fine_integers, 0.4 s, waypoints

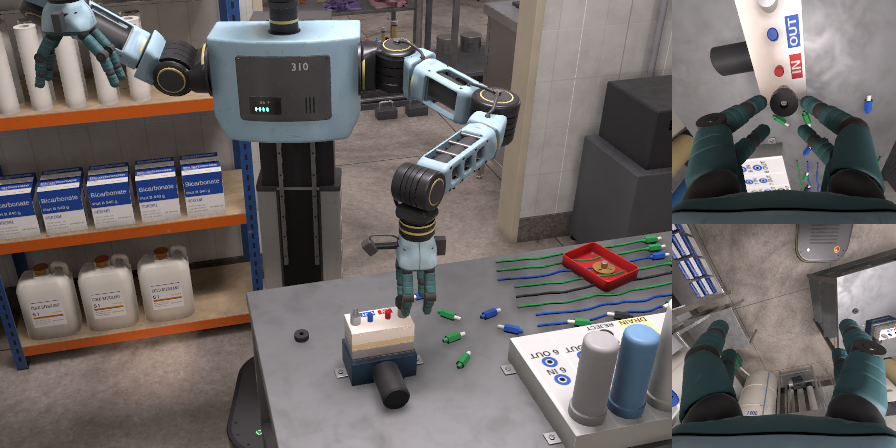R 363 -330 490, 0 0 -100, 0 100 0, 112, tips 19 -66 131, 19 66 131, -19 66 131, -19 -66 131. L 546 255 145, 0 0 -100, -100 -9 0, 34, tips 19 25 131, 19 -25 131, -19 -24 131, -19 24 131. Base. Camera 1599 171 908, -86 -4 -50, -3 100 -2
36297,-33043,48957,-2,-31395,-5,11170,1858,-6587,13115,1857,6572,13121,-1857,6571,13121,-1857,-6572,13120,54597,25536,14539,-23181,21179,28,3401,1857,2477,13081,1857,-2544,13115,-1857,-2410,13072,-1857,2420,13084,0,0,0

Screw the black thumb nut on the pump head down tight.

36281,-33023,48969,-2,-31411,2,11170,1858,-6583,13116,1857,6567,13122,-1857,6567,13122,-1857,-6567,13122,53032,24442,14545,-30771,6243,59,3443,1857,2544,13151,1857,-2587,13114,-1857,-2393,13080,-1857,2474,13095,3,1,0
